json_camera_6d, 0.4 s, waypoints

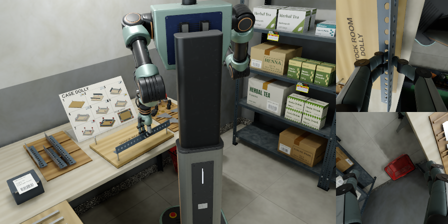R 351 -224 1858, 6 89 46, -99 11 -10, 126, tips 0 -75 146, 12 74 147, -12 74 147. L -123 123 1510, -5 82 57, 68 45 -58, 0, tips 0 7 145, 12 -5 146, -12 -5 146. Base. Camera 895, -6 -89 -46
{"right": {"position": [0.351, -0.224, 1.858], "rotation": [0.139, 0.446, -0.884, -0.989, 0.115, -0.098], "gripper": 0.126, "thumb": [0.000, -0.075, 0.146], "index": [0.012, 0.074, 0.147], "middle": [-0.012, 0.074, 0.147]}, "left": {"position": [-0.123, 0.123, 1.510], "rotation": [0.727, -0.359, 0.586, 0.685, 0.446, -0.576], "gripper": 0.000, "thumb": [0.000, 0.007, 0.145], "index": [0.012, -0.005, 0.146], "middle": [-0.012, -0.005, 0.146]}, "base": [0.000, 0.000, 0.000]}

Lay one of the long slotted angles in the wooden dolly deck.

{"right": {"position": [0.352, -0.224, 1.858], "rotation": [0.140, 0.447, -0.884, -0.989, 0.115, -0.098], "gripper": 0.126, "thumb": [0.000, -0.075, 0.146], "index": [0.012, 0.074, 0.147], "middle": [-0.012, 0.074, 0.147]}, "left": {"position": [-0.122, 0.132, 1.514], "rotation": [0.726, -0.361, 0.585, 0.685, 0.443, -0.578], "gripper": 0.000, "thumb": [0.000, -0.013, 0.134], "index": [0.012, 0.012, 0.137], "middle": [-0.012, 0.013, 0.136]}, "base": [0.000, 0.000, 0.000]}
